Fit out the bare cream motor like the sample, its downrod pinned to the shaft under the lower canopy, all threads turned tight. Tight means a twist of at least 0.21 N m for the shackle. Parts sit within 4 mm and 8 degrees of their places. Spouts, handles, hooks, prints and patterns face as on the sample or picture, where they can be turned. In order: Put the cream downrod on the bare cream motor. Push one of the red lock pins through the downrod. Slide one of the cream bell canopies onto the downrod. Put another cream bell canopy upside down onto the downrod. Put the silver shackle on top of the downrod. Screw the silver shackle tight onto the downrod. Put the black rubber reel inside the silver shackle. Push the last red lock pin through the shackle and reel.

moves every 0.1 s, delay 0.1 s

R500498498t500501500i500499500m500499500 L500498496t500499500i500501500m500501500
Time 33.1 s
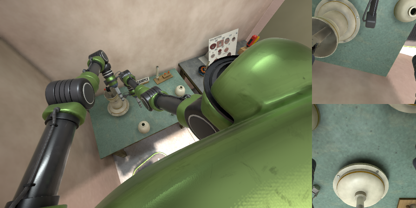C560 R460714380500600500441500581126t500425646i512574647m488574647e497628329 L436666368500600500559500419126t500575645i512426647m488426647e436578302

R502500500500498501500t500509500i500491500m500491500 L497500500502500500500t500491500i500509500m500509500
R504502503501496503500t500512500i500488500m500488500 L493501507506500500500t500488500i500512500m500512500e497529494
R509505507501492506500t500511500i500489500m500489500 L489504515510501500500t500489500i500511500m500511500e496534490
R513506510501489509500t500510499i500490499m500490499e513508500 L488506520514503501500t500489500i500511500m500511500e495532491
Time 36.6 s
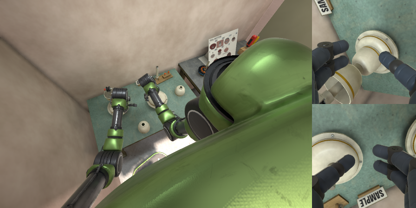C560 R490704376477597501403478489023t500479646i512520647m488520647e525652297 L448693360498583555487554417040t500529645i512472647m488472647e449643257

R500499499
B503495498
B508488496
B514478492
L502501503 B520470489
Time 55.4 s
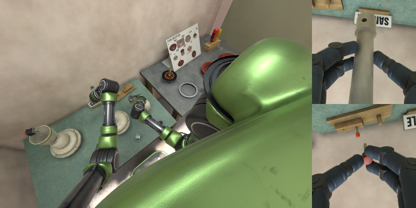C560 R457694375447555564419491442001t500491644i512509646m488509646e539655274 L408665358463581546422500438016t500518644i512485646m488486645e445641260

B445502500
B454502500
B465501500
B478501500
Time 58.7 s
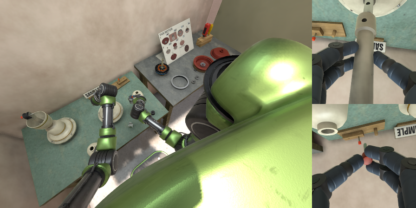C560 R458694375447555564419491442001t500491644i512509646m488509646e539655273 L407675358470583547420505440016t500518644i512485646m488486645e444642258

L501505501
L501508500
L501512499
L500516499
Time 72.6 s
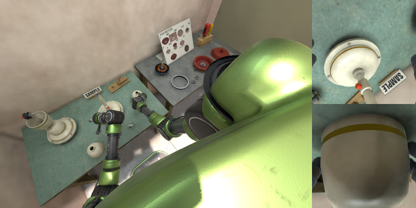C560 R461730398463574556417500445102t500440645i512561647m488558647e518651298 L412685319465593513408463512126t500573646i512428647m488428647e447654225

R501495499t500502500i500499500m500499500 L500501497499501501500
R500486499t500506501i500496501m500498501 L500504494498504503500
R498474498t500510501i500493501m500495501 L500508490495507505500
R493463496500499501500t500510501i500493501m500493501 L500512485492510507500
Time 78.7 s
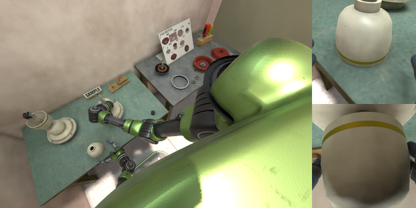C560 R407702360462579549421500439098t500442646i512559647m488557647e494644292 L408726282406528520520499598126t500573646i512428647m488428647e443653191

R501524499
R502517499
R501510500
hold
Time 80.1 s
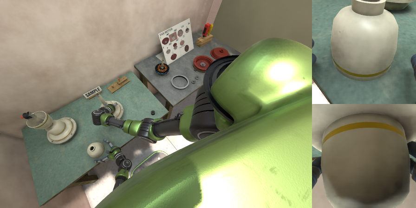C560 R408710360462579549421500439103t500440645i512562647m488559647e493643293 L400728284406527519520500598126t500573646i512428647m488428647e447653194

R511479487i500509500 L479506502i500504500m500505500
R514472483 Lt500496500i500504500m500505500
R516468480t500504500i500495500m500495500 L494501501t500496500i500504500m500505500
R516469480498502503500t500512500i500488500m500489500 L498500500t500496500i500504500m500505500
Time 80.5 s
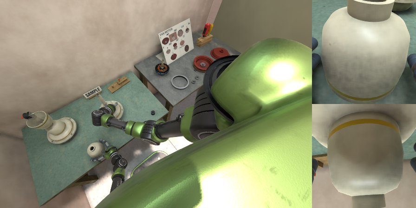C560 R410705357462579549421500439126t500427645i512572647m488571647e498646290 L393730285406527519520500598117t500568646i512434647m488434647e449654197

R515474480496506506500t500512500i500489500m500489500 Lt500496500i500503500m500504500
R511482483492510511500t500511499i500489499m500490499 Lt500496500i500503500m500504500
R507489485490513514500t500511500i500489500m500490500 Lt500496500i500503500m500505500
R505495488489514516500t500512500i500489500m500489500 Lt500496500i500503500m500505500
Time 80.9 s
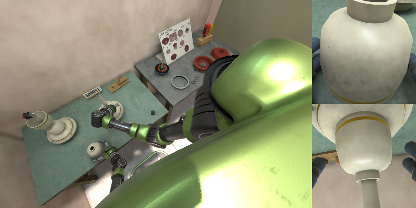C560 R414696351460578548418494442101t500441646i512559647m488558647e504649287 L392731285406527519520501598106t500562646i512438647m488440647e449654197

R504498490489515516500t500512500i500488500m500488500 Lt500496500i500503500m500505500
R503500492490514514500t500512500i500489500m500489500 Lt500502500i500504500m500499500
R502500494492512512500t500512500i500488500m500489500 Lt500502500
R502500496494508508500t500512500i500488500m500488500 Li500504500
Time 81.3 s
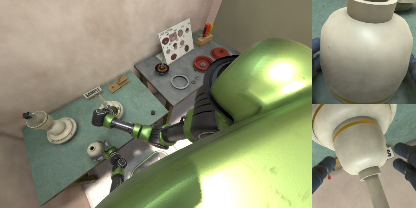C560 R415695347454576546413474457073t500455645i512545647m488545647e507650286 L392731285406527519520501598102t500560646i512442647m488442646e449654197

Rt500502500i500499500m500499500 Lt500495500i500499500m500504500
Rt500505499i500496499m500496499 Lt500491501i500502500m500507501
Rt500501500i500499500m500499500 Lt500488501i500505501m500509501
Rt500505500i500496500m500496500 Lt500491501i500507501
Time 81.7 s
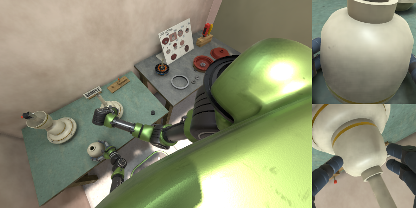C560 R415695347452575546413466465055t500464645i512537646m488537647e508650286 L392731285406527519520501598100t500559646i512442647m488442646e449654197

Rt500502500m500497500 Lt500491501i500508501m500510501
R501499500500501500500t500502500
R503497500499504502500t500500501i500498500m500498500
R504494499498508505500t500503500i500498500m500498500 L501498500
R507492499496512508500t500499500 L501490500
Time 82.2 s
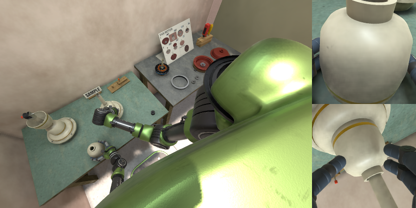C560 R415695347453575546412465466049t500467646i512533647m488533647e508650286 L392731285406527519520501598099t500558646i512442647m488442647e449654197

R509490499495516511500t500499500 L501481500501500499500
R510489500494519512500 L502472503505500497500
R511490501493521513500 L502467506509499494500
R510490502493522512500 L503467510514499491500
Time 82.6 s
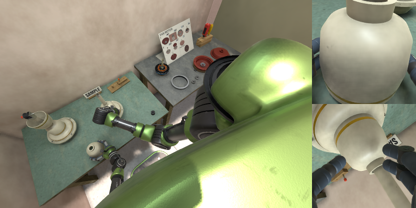C560 R418692347452572550413454483048t500467646i512532647m488532647e510651286 L392725286406529519519498598099t500558646i512442647m488442647e450653192

R510493502493523512500 L503468513518498488500
R510494503493524511500 L503471516521498486500
R510496503493524511500 L504472517522498485500
R510497504492524510500 L504473517522498484500
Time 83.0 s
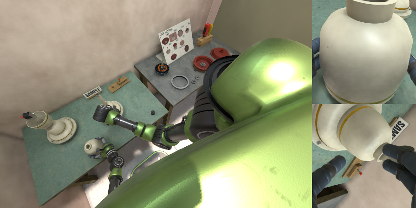C560 R420690347456570556417444504048t500467646i512532647m488532647e511651287 L392717289409536522517481597099t500558646i512442647m488442647e451652189

R510498504493524510500 L505473518522498483500
R510500504493524509500 L504473518522498483500
R510502503493524509500 L504473519521499483500
R509503503493524509500 L504472519521499483500
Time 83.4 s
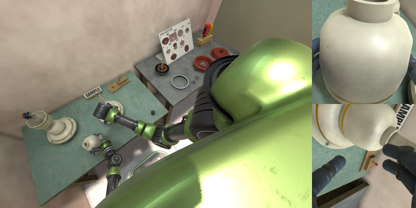C560 R423690349463570561428437529048t500467646i512532647m488532647e510651287 L394710295416546530509457590099t500558646i512442647m488442647e451652187

R510504503493524509500 L505471519520499482500
R510505502493524509500 L505469519520499482500
R511506501494525510500 L506468520520499482500
R512506499494525510500 L506467520521498482500
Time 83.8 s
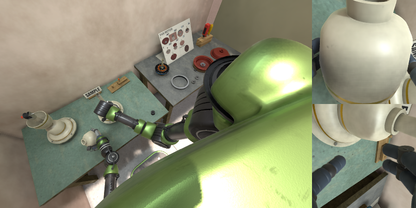C560 R427691350473572564447433552048t500467646i512532647m488532647e510651288 L396700302427555541496437578099t500558646i512442647m488442647e452651185

R512507498494524510500 L506467521521498482500
R512507497494524511500 L507467521522498483500
R513508496494524511500 L507467521522498484500
R513508495494523511500 L507468521522498485500
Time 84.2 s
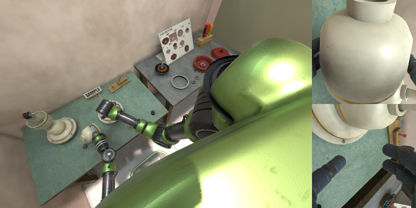C560 R430694349482573566470432567048t500467646i512532647m488532647e513651288 L397691308437558552481424562099t500558646i512442647m488442647e452652186

R513508494494522510500 L507470520521498486500
R511507494495520510500 L507473518520499488500
R511507494495518509500 L506475516518499489500
R509506495496515507500 L506479513515499491500
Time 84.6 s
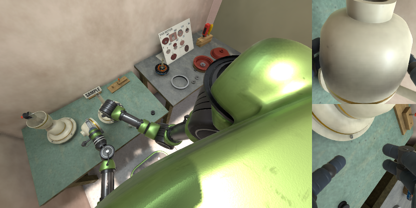C560 R434696348490575565494434575048t500467646i512532647m488532647e516652287 L400682315445555563467416544099t500558646i512442647m488442647e451652188

R508504496497512506500 L505483511512499492500
R505502497498508504500 L504489507508499495500
hold
hold
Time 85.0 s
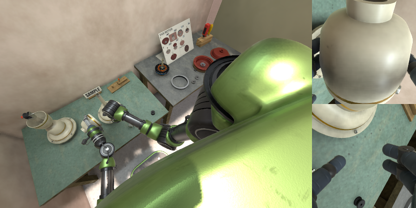C560 R436698347493577564507437577048t500467646i512532647m488532647e518653286 L401677318448551569460415533099t500558646i512442647m488442647e451652189

hold
hold
R502501499499503501500 L501496502503500498500
R504502498498506502500 L502492504506500496500
R506504496497510504500 L503486508510500493500
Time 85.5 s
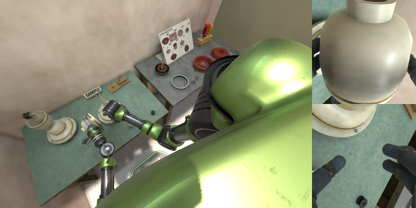C560 R436698346494577563510437577048t500467646i512532647m488532647e518653286 L401676319449550570459414531099t500558646i512442647m488442647e451653190

R508505495496514506500 L504481511512500491500
R509506494495517507500 L505477514515500488500
R510507494494519508500 L505473515516501486500
R511508493493521508500 L505471517517502483500
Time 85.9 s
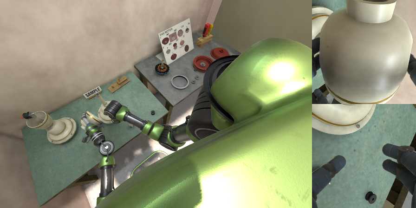C560 R438699345497579561522441578048t500467646i512532647m488532647e520653285 L402672322453547575452415522099t500558646i512442647m488442647e450653191

R512509493492523508500 L505469517518503481500
R511509493491524507500 L505467518518504480500
R511509493491524507500 L505466518518504480500
R511509493491524507500 L506466519517505480500
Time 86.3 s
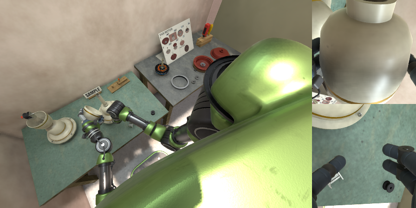C560 R441702343504584555544450574048t500467646i512532647m488532647e522654284 L404663327463541584436424509099t500558646i512442647m488442647e450653194

R511510493491524507500 L506467520518506480500
R511509493491525507500 L506468521518507480500
R510509493491525507500 L505469522519506480500
R509508493491525507500 L505472523519506481500
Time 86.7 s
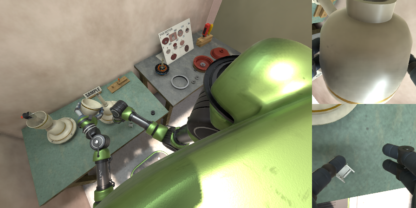C560 R444706341510589544565460564048t500467646i512532647m488532647e524654284 L406653334476531592421438501099t500558646i512442647m488442647e450654198

R509507493491524507500 L503474524519505481500
R509507493491524507500 L502478525519504482500
R508506493491524508500 L501480526520503481500
R507506492491524508500 L500484527520501482500
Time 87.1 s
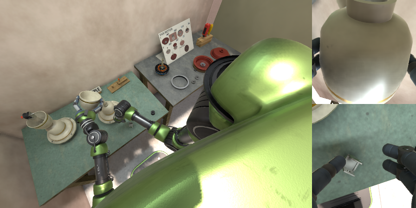C560 R447708339514594533583471548048t500467646i512532647m488532647e527654283 L407644341487516598410456495099t500558646i512442647m488442647e449655204

R507505492491524508500 L499486528521501482500
R507506491491524508500 L499489528521500483500
R506506491490523508500 L499491527521500483500
R504507492490523509500 L499495525521500485500
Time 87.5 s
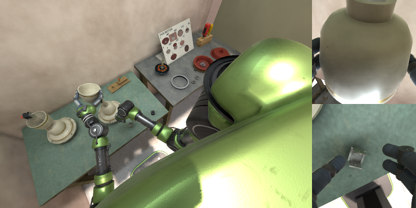C560 R449710336512597520595482527048t500467646i512532647m488532647e530655281 L407639350490497599403477489099t500558646i512442647m488442647e447655212

R503508492490523509500 L500499522520500486500
R502510492491522509500 L500507517517500490500
R502513493491520508500 L501513512513501493500
R502518494493516507500 L502512507508501496500
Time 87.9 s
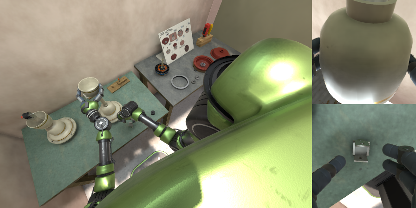C560 R450713333506600507600493505048t500467646i512532647m488532647e533655279 L407639357487479597401495486099t500558646i512442647m488442647e446655220

R501520495495512505500
R501517497497507503500
hold
hold
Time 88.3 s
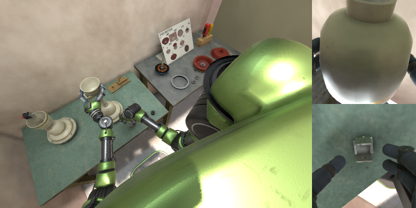C560 R450719332500600500599500490048t500467646i512532647m488532647e535655277 L407642359487473595401499487099t500558646i512442647m488442647e445654223

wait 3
R500499499
hold
R499499499 L499500498
hold
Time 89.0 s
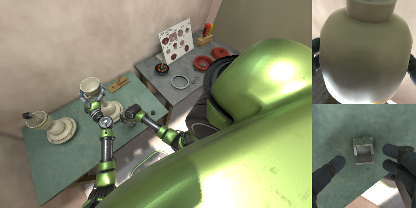C560 R450719332500600500599500489048t500467646i512532647m488532647e535655277 L407642359487473595401499487099t500558646i512442647m488442647e445654223

hold
hold
L501499499
R500499499
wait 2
L501502499
L501506499500500499500
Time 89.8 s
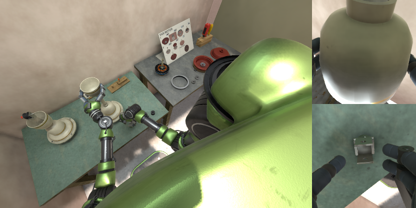C560 R449719331500600500599500489048t500467646i512532647m488532647e535655277 L407642359487473595401499487099t500558646i512442647m488442647e445654223

L501508499
L501510499
L501513499
L500518499
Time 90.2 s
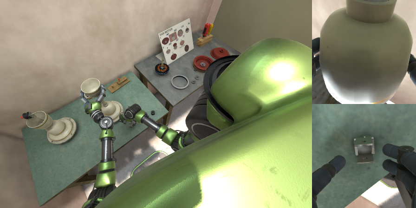C560 R449719331500600500599500489048t500467646i512532647m488532647e535655277 L407644359487473595401500487099t500558646i512442647m488442647e445654223

L500527499
L500535499
L501543499
L501547499
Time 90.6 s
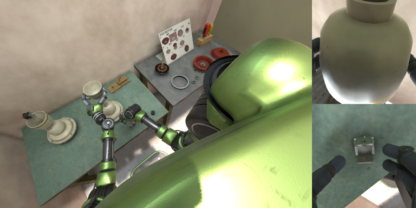C560 R449719331500600500599500489048t500467646i512532647m488532647e535655277 L407653359487473595401500487099t500558646i512442647m488442647e445654224

L501548499
L501546499
L501539499
L501531499
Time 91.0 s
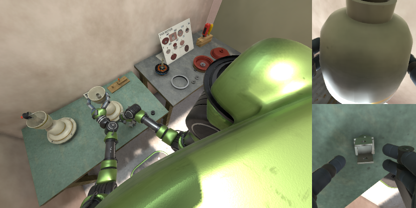C560 R449719331500600500599500489048t500467646i512532647m488532647e535655277 L407667359487473595401500487099t500558646i512442647m488442647e444653228

L500523499
L500517499
L500510499
hold
